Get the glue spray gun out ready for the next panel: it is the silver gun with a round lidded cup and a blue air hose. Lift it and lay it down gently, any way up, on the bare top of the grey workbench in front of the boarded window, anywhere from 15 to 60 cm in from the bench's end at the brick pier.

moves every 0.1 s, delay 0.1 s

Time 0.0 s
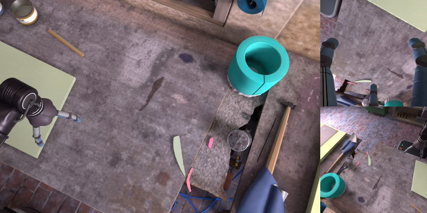C571 R410723315500600500542500591142t500418647i571541647m429541647e398662292

hold
R505500501502502500500
R513500504505506501500
R525499507509511501500
R535498510512515502500
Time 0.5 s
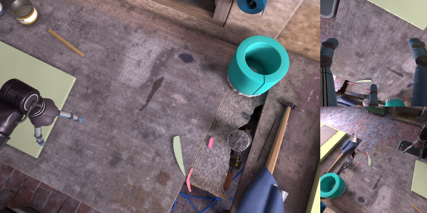C571 R414723316499600506548495587142t500418647i571541647m429541647e401662291

R543497512514518502500
R547495513516520502500
R550494513516520502500
R552492512516520502500
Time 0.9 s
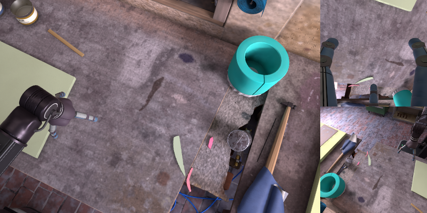C571 R428722320500598521565484575142t500418647i571541647m429541647e414662287

R553491511516519502500
R555489510516520501500
R556488508516520501500
R558487507516520501500
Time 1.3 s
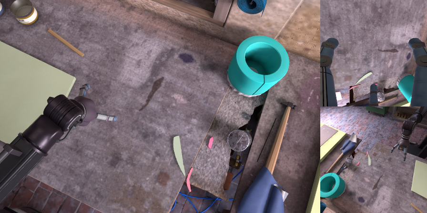C571 R449718325506591540581472551142t500418647i571541647m429541647e427662282

R559486506516519502500
R561485505516519502500
R563484503516519502500
R564483502516520502500
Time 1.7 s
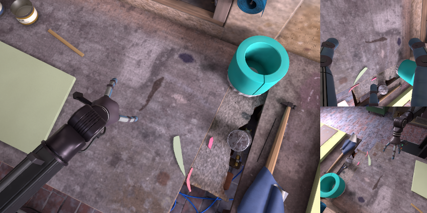C571 R467714327513584552590468530142t500418647i571541647m429541647e441662277

R565482500516520501500
R566481498516520501500
R566480496516520501500
R567480494516520502500
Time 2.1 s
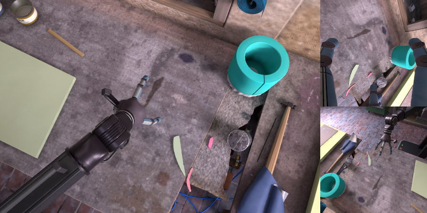C571 R489707327525574563594467502142t500418647i571541647m429541647e455662272

R568480491516519502500
R568480490515519502500
R568480487515519501500
R567480486515519501500
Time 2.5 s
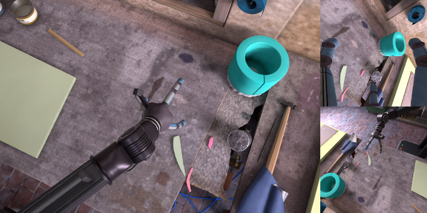C571 R512701324537563568593471475142t500418647i571541647m429541647e469662267

R567480483515519501500
R566480482515519501500
R566481480515519502500
R565481478515518502500
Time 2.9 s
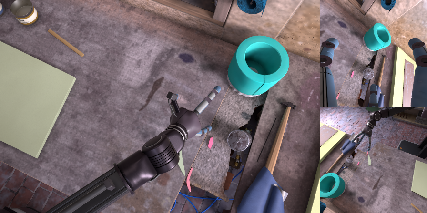C571 R535694318551552568585479452142t500418647i571541647m429541647e482662262

R565481476515518502500
R564482474514518501500
R564482472514518501500
R563483471514518501500
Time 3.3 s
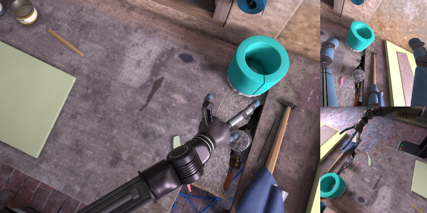C571 R557688309564542564573491433142t500418647i571541647m429541647e496662258

R557485472513516501500
R546488477511514501500
R530492484507509501500
R515495492504505500500
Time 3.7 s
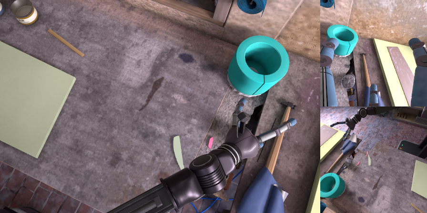C571 R574684301574535558561502421142t500418647i571541647m429541647e507662254

R505498497
hold
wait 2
R500502500
R500505500
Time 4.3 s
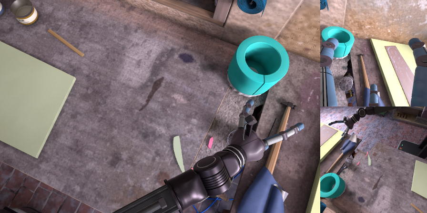C571 R575683300575534557560503420142t500418647i571541647m429541647e507662254

R500510500e500510500
R500514500e500514500
R500519500e500518500
R500523500e500523500
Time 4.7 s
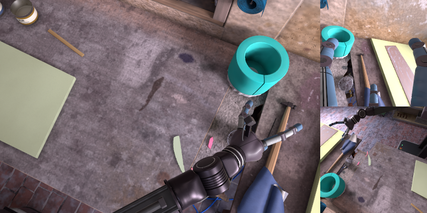C571 R575686300575534557560503420142t500418647i571541647m429541647e507666254

R500527500e500526500
R500531500e500528501
R500535500e501529501
R500535500e501529501
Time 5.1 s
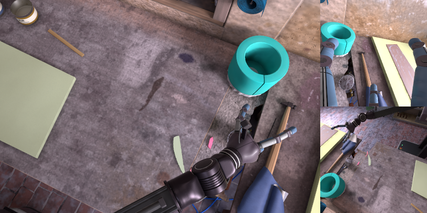C571 R575695300575535557560503420142t500418647i571541647m429541647e507675254

R500534500e501529501
R500533500e500529500
R500532499e500529500
R500533499e500529500
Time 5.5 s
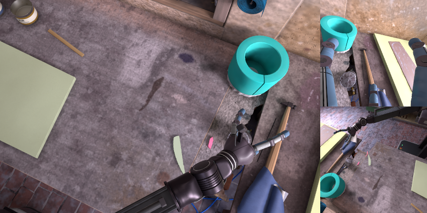C571 R575706300574536557560503420142t500418647i571541647m429541647e508685254

R500532499e500529500
R500532500e500529501
R500532500e500529501
R500532500e500529501
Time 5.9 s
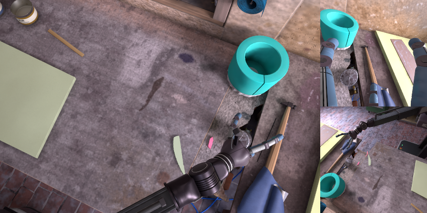C571 R575716300574536557560503420142t500418647i571541647m429541647e508695254

R500532500e500529501
R500531500e500529500
R500531500e500529500
R500531500e500529500
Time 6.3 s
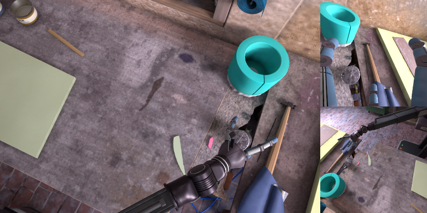C571 R576726300574536557560503420142t500418647i571541647m429541647e508705254

R500532500e500529500
R500532500e500529500
R500533500e500529500
R500532500e500529500
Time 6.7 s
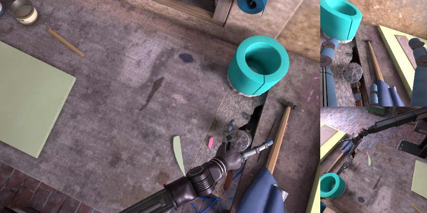C571 R576738300574536557560503420142t500418647i571541647m429541647e508715254

R500532499e500529500
R500531499e500529500
R500531499e499529500
R500531500e500529501
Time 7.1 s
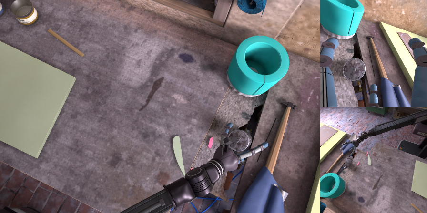C571 R576746300574536557560503420142t500418647i571541647m429541647e508725254

R500532500e500529501
R500532500e500529501
R500531500e500529501
R500531500e500529501
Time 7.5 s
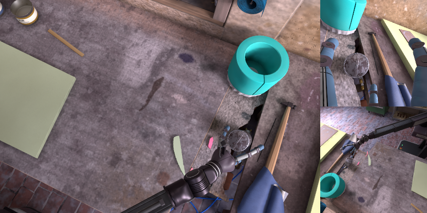C571 R576758300574536557560503420142t500418647i571541647m429541647e508735254

R500532500e500529501
R500532500e500529500
R500531500e500529500
R500528500e499529500
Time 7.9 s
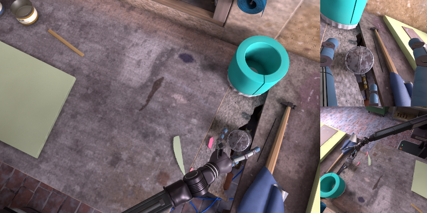C571 R576766300574536557560503420142t500418647i571541647m429541647e508745254

R500525500e498529499
R500521500e499524500
R500516500e499517500
R500510499e499510500
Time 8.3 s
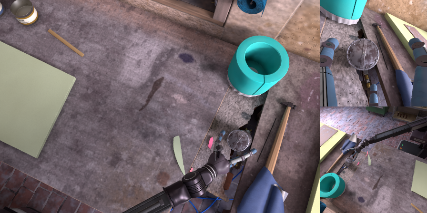C571 R576775300575534557560503420142t500418647i571541647m429541647e507754254

hold
hold
hold
R504505505498500502500t500502500i499499500m501499500
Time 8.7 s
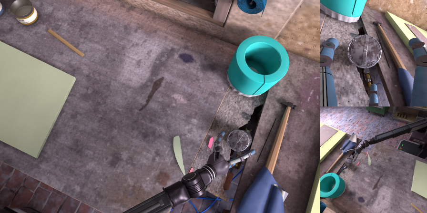C571 R576776300575534557560503420142t500418647i571541647m429541647e507755253

R508511510497500505500t500505500i496498500m504498500
R513516516495500507500
R515519519494500508500t500504500i496498500m504498500
R516520520494500509500t500503500i496498500m503498500
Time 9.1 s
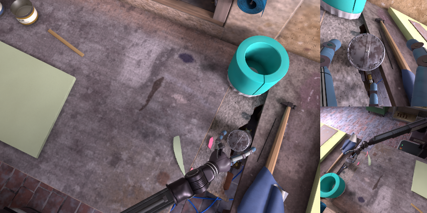C571 R580782305572543555560503420136t500424647i566538647m434538647e512755258

R516519520494499509500t500503500m504498500
R515517517495499508500t500503500i497498500m503498500
R513514515495499507500t500503500i497498500m503498500
R510511511496500505500t500503500i497498500m503498500
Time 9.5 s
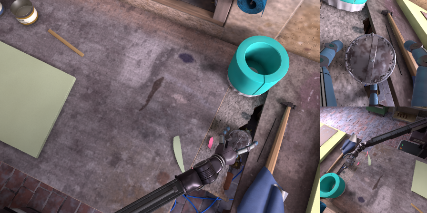C571 R584787310567552553560504420128t500427647i562536647m438536647e520755266

R507508508497500504500t500503500i497498500m503498500
Rt500503500i497498500m503498500
R501502502t500503500i497498500m503498500
Rt500503500i497498500m503498500
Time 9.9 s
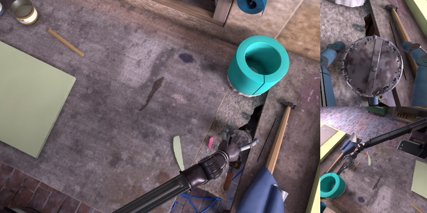C571 R586789312565555552560504420120t500431647i558534647m441534647e523755268

Rt500503500i497498500m503498500
Rt500503500i497498500m503498500
Rt500503500i497498500m503498500
Rt500503500i497498500m503498500
Rt500503500i497498500m503498500
Rt500503500i496498500m504498500
Rt500503500
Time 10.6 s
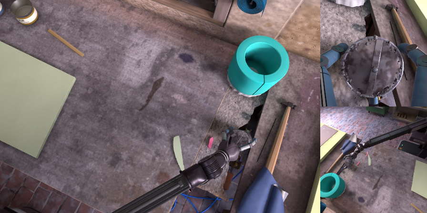C571 R586789312565555552560504420102t500440647i551529647m449529647e523755269

Rt500503500i496498500m504498500
Rt500503500i496498500m504498500
Rt500503500
Rt500503500i496498500m504498500
Rt500504500i496498500m504498500
Rt500504500i496498500m504498500
Rt500504500i496498500m504498500
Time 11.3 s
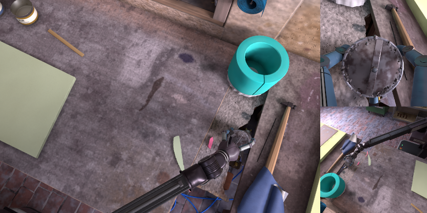C571 R586789312565555552560504420091t500444647i546526647m454526647e523755269

Rt500503500i496498500m504498500
Rt500503500i496497500m500500499
Rt500498500i496497500m499500500
Ri496497500m499500500
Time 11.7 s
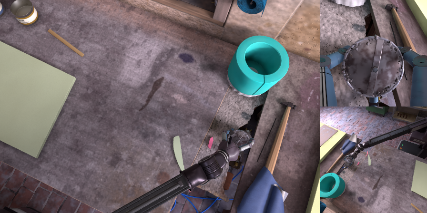C571 R586789312565555552560504420085t500447647i541524647m456526647e523755269

Ri496498500
Rt500505500i496498499m505497500
Rt500514499i486492497m516491498
R500500500t500524497i475486492m528484494
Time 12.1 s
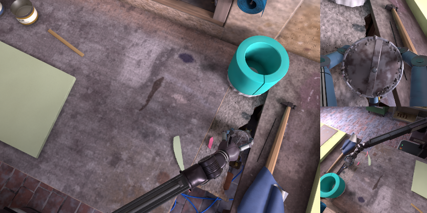C571 R586789312565555552560504420083t500447647i539522647m456525647e523755269

Rt500527494i468481487m534480489
Rt500523495i467481487
hold
hold
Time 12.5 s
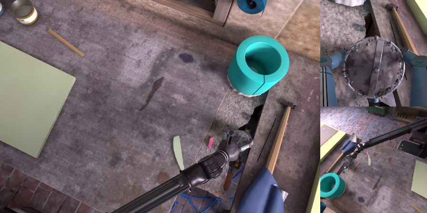C571 R586789312566556551560503420077t500453646i538523646m459526646e523755269

Rt500521496
hold
hold
R497494495506499500500
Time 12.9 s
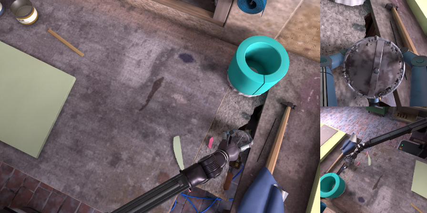C571 R586790312566556551559503420077t500453646i538523646m459525646e523755269

R495490490510499500500i466481486m533480489
R493484483516499502500
R493481478520498504500i466483487
R494480477522498507500
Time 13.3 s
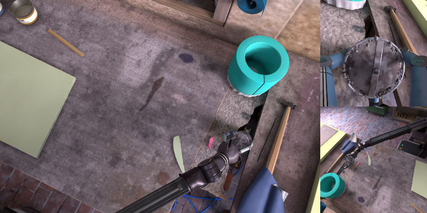C571 R584787309565551557560512421076t500453646i538522646m460526646e522755261

R496481476522497508500
R499481476521497509500
R501481477520496510500i468481487m534482489
R503483480517496509500i470480487m535484489
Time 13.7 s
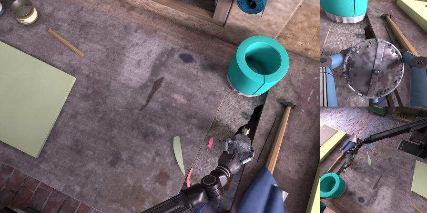C571 R583781301557541571560539430076t500453646i535524647m457524646e525755247

R503484484514496507500
R502488490m536484489
R500491495
Ri471481488
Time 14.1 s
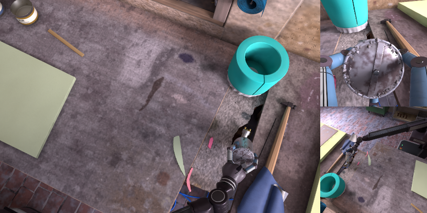C571 R584778297552536578559551437076t500454646i536524647m458526646e529755240

hold
R499496499502500499500
hold
Rt500519496i469480487m536483488
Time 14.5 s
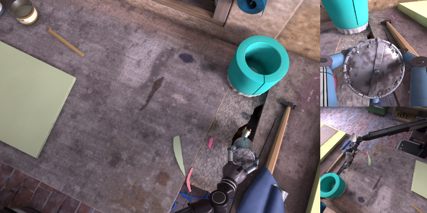C571 R584777297552536578559551437076t500454646i536524646m459526646e528755240

hold
R500495499
R500491499503500499500i470481488e500496499
R500485499e500490499
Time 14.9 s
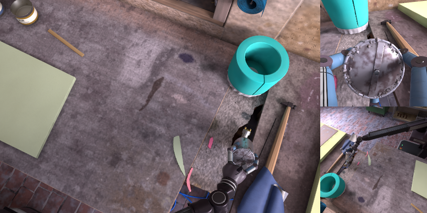C571 R584777297552536578559551437076t500454646i536524646m459527646e529755240

R499478500e500483499
R499470500e499477499
R499464500e499473498
R499462499e499471498
